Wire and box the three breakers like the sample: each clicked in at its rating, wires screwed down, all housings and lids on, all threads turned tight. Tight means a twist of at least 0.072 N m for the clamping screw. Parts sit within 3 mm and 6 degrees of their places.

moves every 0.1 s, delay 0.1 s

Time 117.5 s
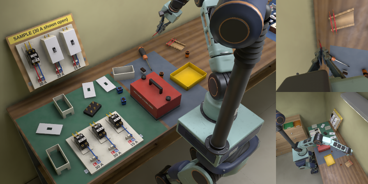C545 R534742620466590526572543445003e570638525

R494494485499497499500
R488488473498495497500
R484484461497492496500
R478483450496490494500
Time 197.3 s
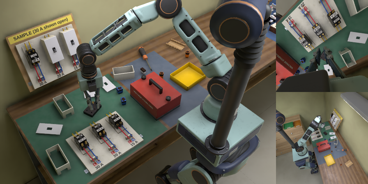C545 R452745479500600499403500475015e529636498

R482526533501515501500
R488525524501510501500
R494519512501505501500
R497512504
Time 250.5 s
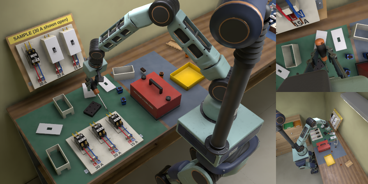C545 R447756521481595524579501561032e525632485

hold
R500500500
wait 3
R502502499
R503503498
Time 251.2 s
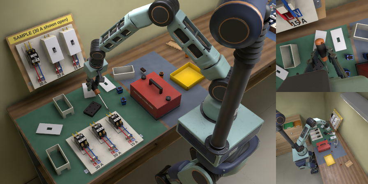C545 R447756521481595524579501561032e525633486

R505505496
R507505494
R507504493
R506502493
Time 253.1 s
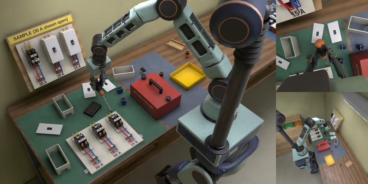C545 R455747513488598516579500562033e532626487

R513485483491500493500
R515485482491500493500
R515488481492500494500
R515490481494499495500
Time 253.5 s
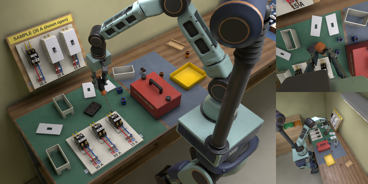C545 R459741507495600506579500561033e535624488

R516491480496499496500
R517493479497500497500
R517494479
R517496479
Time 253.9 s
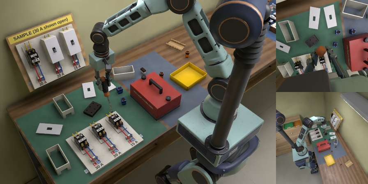C545 R465736500498600502579501562032e540620485

R516498479
R516499481
R512499486
R506498493
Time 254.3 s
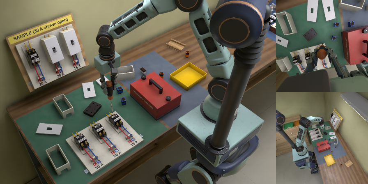C545 R472734491498600501579501562032e546615480

R501493498
R500487499
R500486500
R499489501
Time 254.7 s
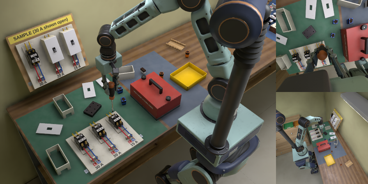C545 R473731490500600500579500562032e546614479

hold
R500498500
hold
hold
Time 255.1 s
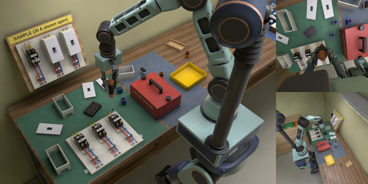C545 R473728490500600500579500562032e548614478

hold
R501497501
R501493501
R503486501
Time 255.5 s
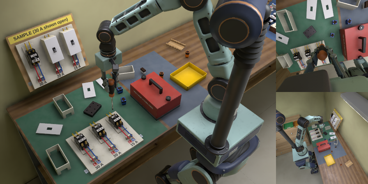C545 R473727490500600500579500562032e548613478

R504482501500498500500
R505483499500490500500
R506487497500481499500
R507492494500469499500
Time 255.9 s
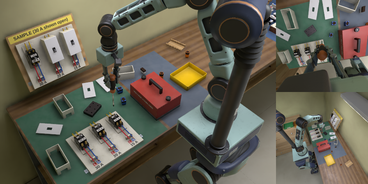C545 R475720490500600500569500573032e553611476

R508496492500459500500
R509499491499454500500
R508499491499453499500e509498506
R508500491500452499500
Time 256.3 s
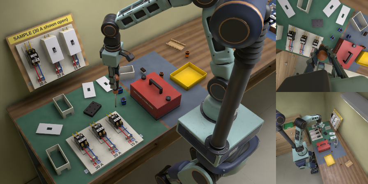C545 R478719486500600500519500598032e556610476

R508500491500453500500
R508500491499452500500
R508499491499452500500
R507499491500452500500
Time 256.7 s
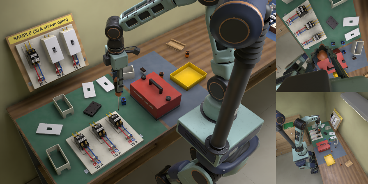C545 R482719483500600500450500586032e559609478

R507499490500452500500
R507500490500452500500
R507500490500452500500
R507499489500452500500e506501507
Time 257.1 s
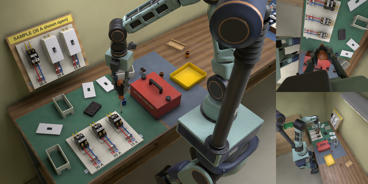C545 R485719478500600500402500522032e563608479

R507499489499453499500
R507500490499453499500
R507500489499452500500
R508500488500455500500
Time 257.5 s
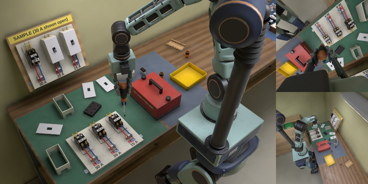C545 R488719473500600500412500453032e566608482

R508501487500462500500
R509504484500474500500
R508506483499486500500
R507505485499494500500
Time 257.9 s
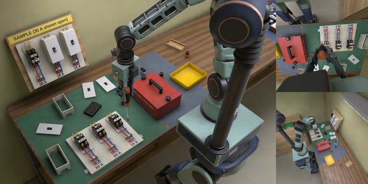C545 R492721467500600500438500421032e567608483

R504504490
R503502495500500500500
hold
hold
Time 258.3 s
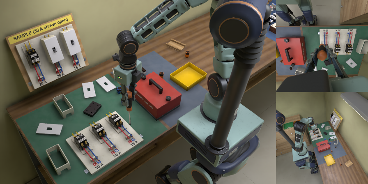C545 R493722464500600500439500420032e567608482

hold
hold
R500497500
R500493500
R500487500
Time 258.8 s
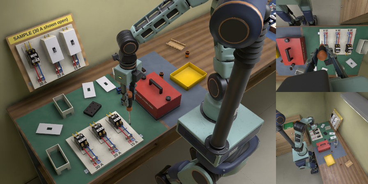C545 R493720464500600500439500421032e568608481

R500480501
R502472504
R505467508
R508466515e521496496
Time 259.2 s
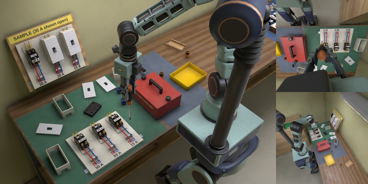C545 R494711465500600500439500421032e572606477

R511468522e523502517
R514473527e523505524
R514479526
R511486520
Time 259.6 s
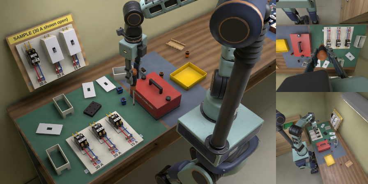C545 R499698475499600500439499421032e583606481

R507492513
R503496506
hold
R500500501
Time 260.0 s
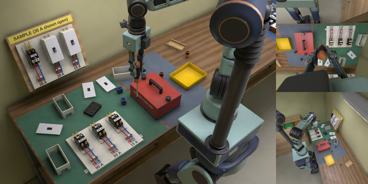C545 R501695479500600500439500421032e587607485

hold
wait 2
B500501500
B500506500
B500514500
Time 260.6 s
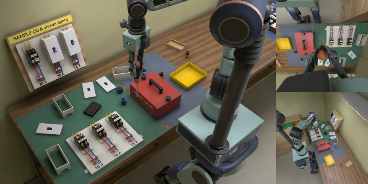C545 R501695479500600500439500421032e587607485

B500522500
B501528501
B501531501
B501531500
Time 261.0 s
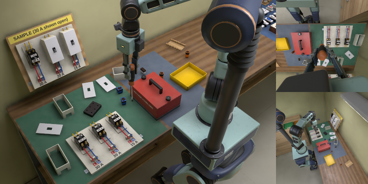C545 R494695474500600500439500421032e580607480

B501530500
B501526500
B500520500
B500512500
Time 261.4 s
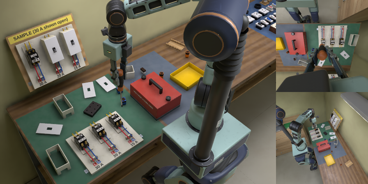C545 R484695466500600500439500420032e570607472

B500505500
hold
hold
hold
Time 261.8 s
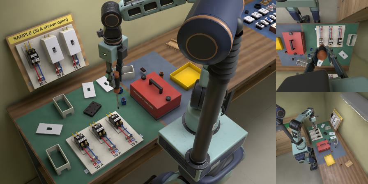C545 R481695465500600500439500421032e567607470

hold
R503503500500498500500
R506507501500496500500
R508512502500495500500
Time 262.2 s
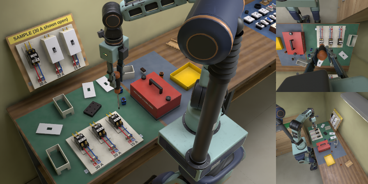C545 R482696465500600500442500419032e568608472

R508516503500495500500
R505518503500496500500
R502517503500498500500
R499516503500499500500e495499498
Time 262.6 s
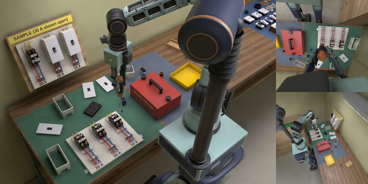C545 R485704466500600500446500416032e569609475

R498516504
R497516503
R497516503
R497516503
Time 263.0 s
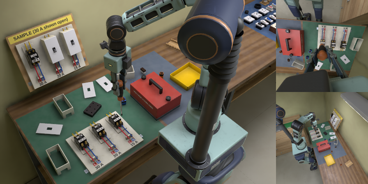C545 R484711468500600500447500415032e565609474

R498516503
R498515503
R497513503
R498510502
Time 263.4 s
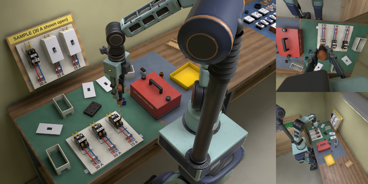C545 R483717469500600500447500415032e562609476

R499506502
R500503501
hold
hold
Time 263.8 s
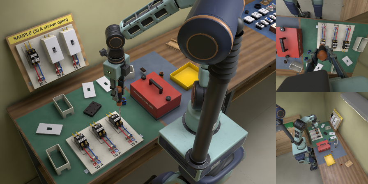C545 R482719469500600500447500415032e561610477

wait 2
R500503500
R500506501
R500507501500503500500
R500506500500508500500
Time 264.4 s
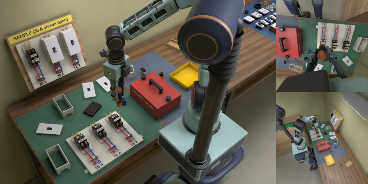C545 R482721470500600500446500416032e560610477

R501504500500523500500
R501503500500540500500
R502503500500550500500
R502503500501553500500
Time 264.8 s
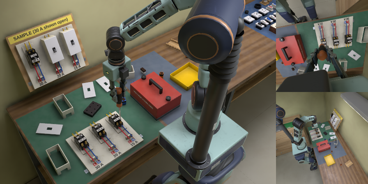C545 R483722470500600500416500446032e558606468

R502503500500555500500
R502503499500555500500
R502503499500556500500
R502503498501555500500
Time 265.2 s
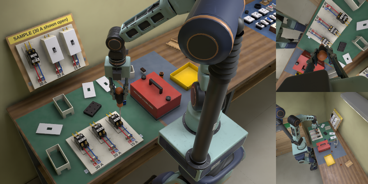C545 R483722470500600500403500523032e556604456

R502503498500555500500
R501503498500555500500
R501503498500555500500
R500503498500555500500
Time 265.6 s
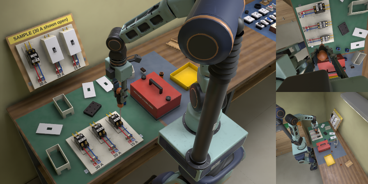C545 R484722469500600500450500587032e555603452

R500503498500556500500
R500503498500555500500
R499503498500555500500
R499503498500556500500
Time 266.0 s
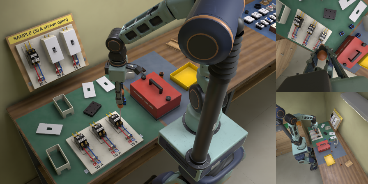C545 R484722468500600500519500598032e554603450

R498503498500556500500
R498503499500555500500
R498503500500555500500
R498503500500555500500
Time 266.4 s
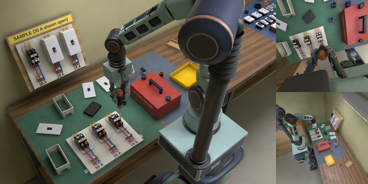C545 R483722468500600500590500543032e553603450

R499503500500556500500
R499503500500555500500
R499503501500555500500
R499503501500555500500
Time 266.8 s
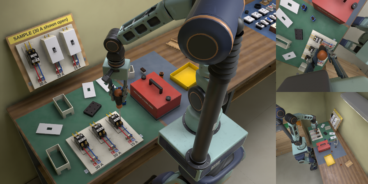C545 R482722468500600500593500464032e553603449

R499503502500555500500
R499503502500551500500
R500503501500533500500
R500503500
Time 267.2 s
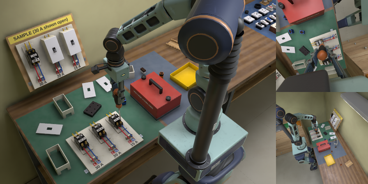C545 R482722468500600500543500410032e552603449

hold
hold
hold
R500499500500497500500
R500495500500491500500
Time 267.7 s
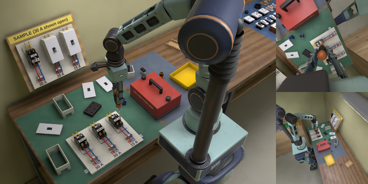C545 R482722468500600500539500408032e552603449

R500494499500476500500
R500496499500461500500
R501499499499451500500
R502500498499445500500
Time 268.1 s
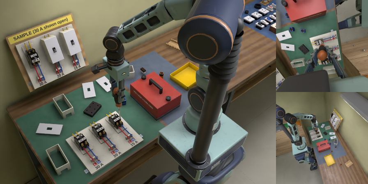C545 R482720468500600500574500433032e553603448

R502500498500442500500
R502500499500441500500
R502500500500441500500e502500503
R502500500500441500500
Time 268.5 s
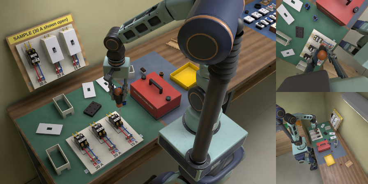C545 R483720467500600500599500513032e554603448

R503500501500441500500
R502500500500441500500
R502500501500440500500
R501499501500441499500
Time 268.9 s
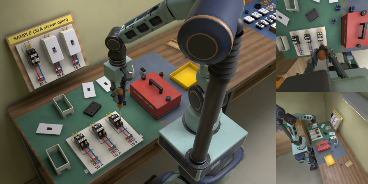C545 R483720468500600500562500579032e555603448

R501500502500441499500
R501500503500442500500
R501500503499441500500
R500500502500441500500
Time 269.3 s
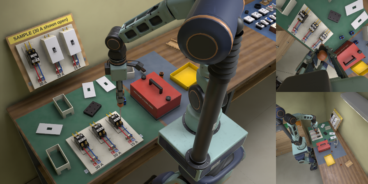C545 R484720469500600500468500595032e555603449

R499500502500441500500
R499500502500440500500e501501507
R498500501500441500500
R498500501500442500500
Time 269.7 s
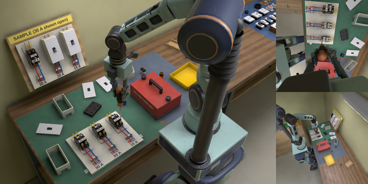C545 R484721470500600500406500535032e555603451

R497500500500441500500
R497500500499445500500
R499499501500465500500
R500499500500488501500
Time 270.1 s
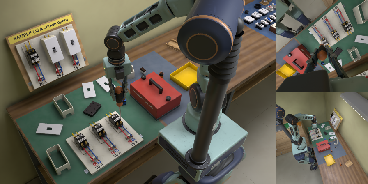C545 R483721470500600500410500456032e555603454

R500500499
R500500500500500500500
hold
hold
